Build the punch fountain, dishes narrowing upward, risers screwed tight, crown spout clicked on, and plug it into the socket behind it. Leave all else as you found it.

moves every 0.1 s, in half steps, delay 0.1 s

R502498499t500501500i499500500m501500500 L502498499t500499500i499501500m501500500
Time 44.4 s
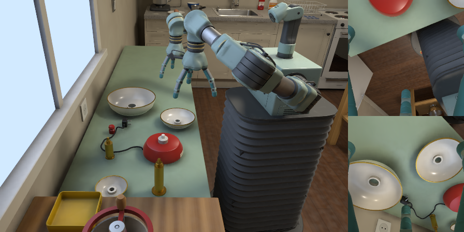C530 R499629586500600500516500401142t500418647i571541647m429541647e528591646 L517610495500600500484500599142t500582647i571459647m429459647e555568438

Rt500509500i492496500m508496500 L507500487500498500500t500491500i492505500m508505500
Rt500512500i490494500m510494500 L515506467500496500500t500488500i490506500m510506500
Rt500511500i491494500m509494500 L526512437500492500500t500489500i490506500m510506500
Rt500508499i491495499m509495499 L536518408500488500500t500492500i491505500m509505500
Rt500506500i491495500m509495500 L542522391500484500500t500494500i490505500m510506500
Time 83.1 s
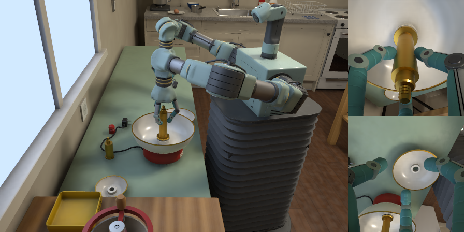C530 R489632573501600500597499475059t500462646i532519646m467519646e505589639 L490641491500600500600500507029t500522647i521487647m482489647e536577437

L502496500500464500500t500504500i503499500m497498500
L502498500500440500500i503499500m497498500
L502498500500406500500m497499500e492518498
L502498499500378500500t500501500m497499500
L502498499500360500500t500501500i500500499
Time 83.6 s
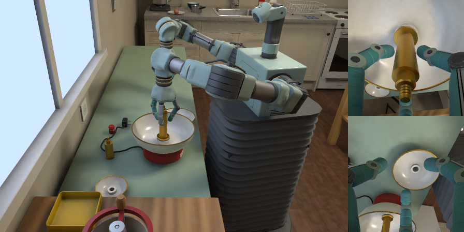C530 R489632573501600500597499475059t500462646i532519646m467519646e505589639 L490641491500600500586500550037t500526647i524486647m478487646e536578437

L502498499500352500500m498499500
L502498499500350502500
L504498499500348502500
L504498501501348502500
L504498501502348500500
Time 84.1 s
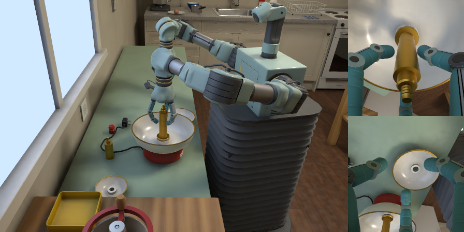C530 R489632573501600500597499475059t500462646i532519646m467519646e505589639 L490641491500600499511501599038t500527647i524486646m477486646e535581436

L502498500502348500500
L502498499500348500500
L502498499500348500500
L504498501500348500500e492528498
L504498501500348500500
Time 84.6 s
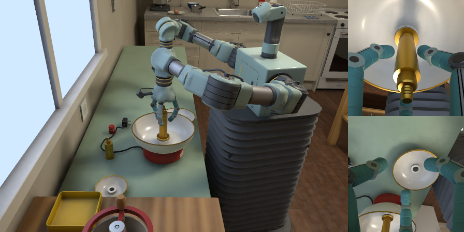C530 R489632573501600500597499475059t500462646i532519646m467519646e505589640 L490641491500600500413500550038t500527647i524486646m477486646e534585436

L504498501500348500500
L502496500500348500500
L502498500500348500500
L502498500500348502500
L504498501500348502500
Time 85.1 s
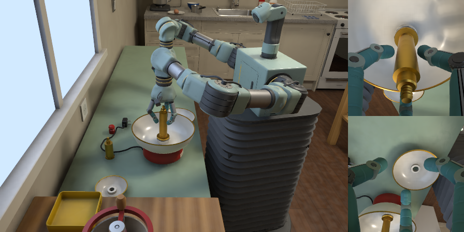C530 R489632573501600500597499475059t500462646i532519646m467519646e505589639 L490641491500600500409500459038t500527647i524486646m477486646e533589435

L502498500500348502500e489536503
L502498499502348500500
L502498499502348500500
L502498499502348500500
L502498500500348500500
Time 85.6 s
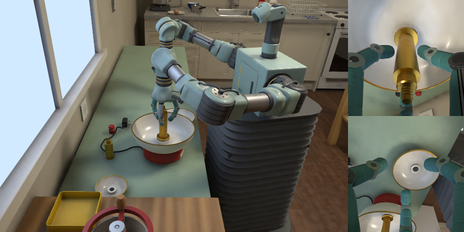C530 R489632573501600500597499475059t500462646i532519646m467519646e505589639 L490641491500600500502500400038t500527647i524486646m477486646e531597435

L502498500500352500500
L502498500500368500500
L502498499500392500500
L504498499500430500500
L504498499500462500500
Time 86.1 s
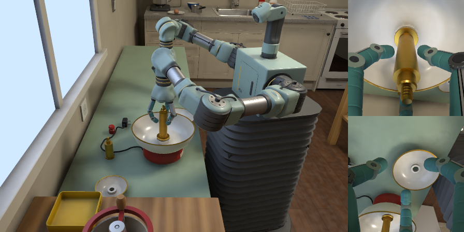C530 R489632573501600500597499475059t500462646i532519646m467519646e505589639 L490641491500600500574500433038t500527647i524486646m477486646e529601436

hold
hold
hold
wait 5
L502498499500506500500t500494500i496503500m504503500
L502498499500514500500
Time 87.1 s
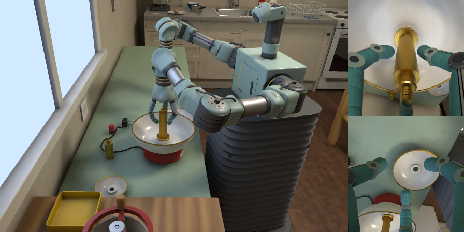C530 R489632573501600500597499475059t500462646i532519646m467519646e505589639 L490641491500600500581500441038t500527647i523486646m477486646e529602437

L502498499500532500500t500494500
L502498499500554500500t500494500i496502500m504502500
L502498499500588500500t500499500i496502500m500499500
L502498499500618502500i496502500m500499500e505480497
L500500498501640502500t500493497i494504497m508504497
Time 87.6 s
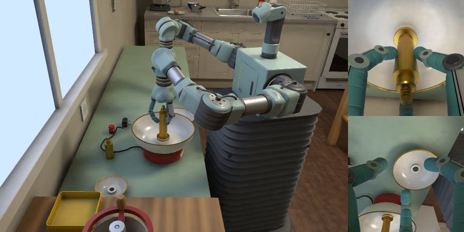C530 R489632573501600500597500475059t500462646i532519646m467519646e505589639 L490641491500600499556499417029t500522648i519489647m479488647e530600436

L500500498500650500500t500487495i489507494m515508494
L500498498500654500500t500486494i488508493m516509493
L500498498500656500500t500485493i486509492m516509492
L500498498500656500500t500484493i484510491m517511491
L500498498500656502500t500483492i483511490m518512490
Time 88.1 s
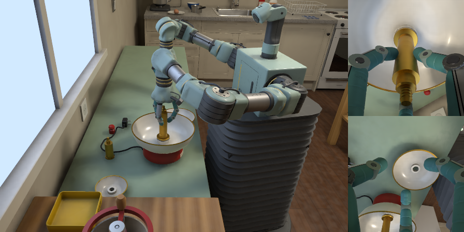C530 R489632573501600500597499475059t500462646i532519646m467519646e505589639 L490642491500600500457500410026t500520647i518489646m481488646e531595435

L500498500500654502500
L500498500500654502500
L500496500500654500500m518513489e503482503
L500496500500656500500
L502498500500656500500
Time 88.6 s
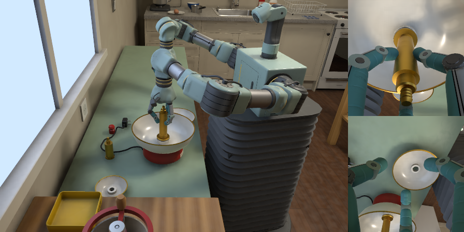C530 R489632573501600500597500475059t500462646i532519646m467519646e505589639 L490642491499600500400499494026t500520647i517489646m481489646e533589435

L502496500500656502500
L502496500500654502500
L502496500500654502500
L502496500500656500500
L502498500500656500500
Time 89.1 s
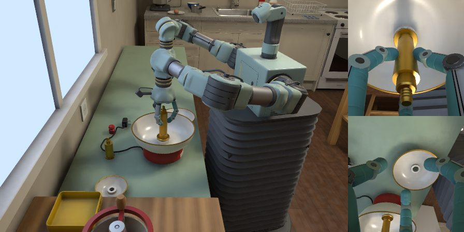C530 R489632573501600500597499475059t500462646i532519646m467519646e505589639 L490642491500600501457499590026t500520647i517489646m480489646e534583436

L502496500500656500500
L502496500500654502500
L504496501500654502500
L504496501500656502500
L504496499500656502500
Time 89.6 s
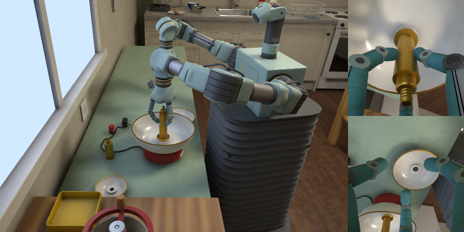C530 R489632573501600500597499475059t500462646i532519646m467519646e505589639 L490642491500600500559500581026t500520647i517489646m480489646e535580437

L502496499500652500500
L502496499500634500500
L502496499500610500500
L502496499500572502500
hold
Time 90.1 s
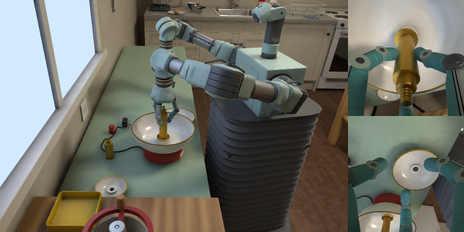C530 R489632573501600500597499475059t500462646i532519646m467519646e505589639 L490642491500600500600500506026t500520647i517490646m480489646e536577438

hold
L500496498500504500500
hold
hold
hold
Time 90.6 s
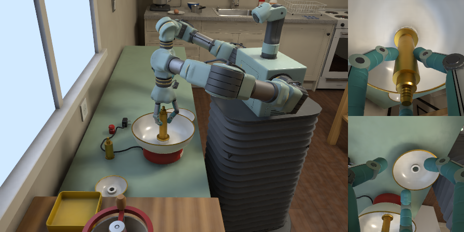C530 R489632573501600500597499475059t500462646i532519646m467519646e505589639 L490642491500600500600500499026t500520647i517490646m480489646e536577438

L502496499500496500500t500491497i492506496m509507496
L502496499500494500500t500499500i499500500m500500501
L502496499500490500500t500501500i501499500m499499500
L502498499500482502500t500502500i502498500m498499500
L502498499500464502500t500503499i503498499m497499499
L502498499500440500500t500506499i504497500m496498500
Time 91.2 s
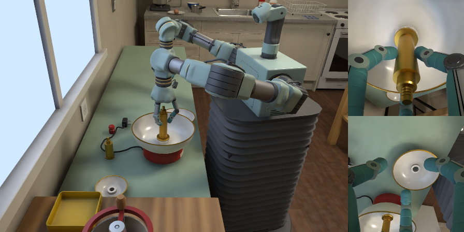C530 R489632573501600500597499475059t500462646i532519646m467519646e505589639 L490642491500600500600500504030t500523648i519489646m479488647e536577438

L502498500500404500500m497498500
L502498500502374500500t500503500m499499500e493520496
L502498500500354500500
L502498499500346500500i501500500
L502498499500342500500
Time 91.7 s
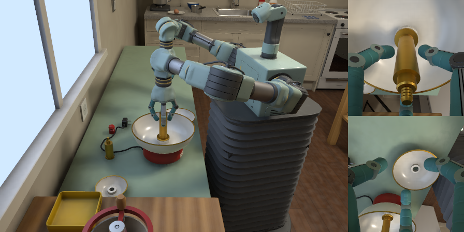C530 R489632573501600500597499475059t500462646i532519646m467519646e505589639 L490642491500600500569500572039t500528647i523486646m476487647e535579437

L502498499500342502500
L502498499500340502500
L502498499500340502500
L503498497500340500500e493528494
L503498497502340500500
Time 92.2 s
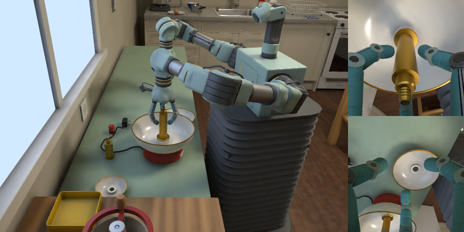C530 R489632573501600500597499475059t500462646i532519646m467519646e505589639 L490642491500600500478500597039t500528647i524486646m476487647e534582437

L503498497502342500500
L503498497500342500500
L504498499500342500500
L504498499500340500500
L504498499500340500500
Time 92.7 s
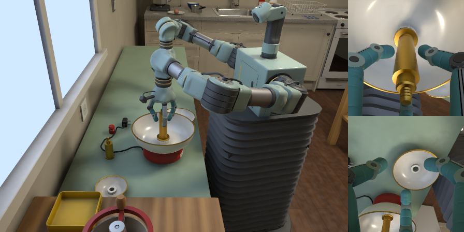C530 R489632573501600500597499475059t500462646i532519646m467519646e505589639 L490642491500600500403500524039t500528647i524486646m476487647e533587435

L504498499500340500500
L504498499500342500500e489536501
L504496501500346500500
L504498501500364500500
L502498500500388500500
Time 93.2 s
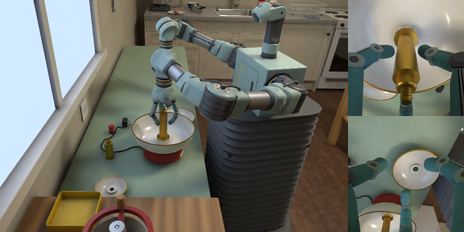C530 R489632573501600500597499475059t500462646i532519646m467519646e505589640 L490642491500600500434500424039t500528647i524486646m476487647e532593435

L502498499500428500500
L502498499500462500500
L502498499
hold
hold
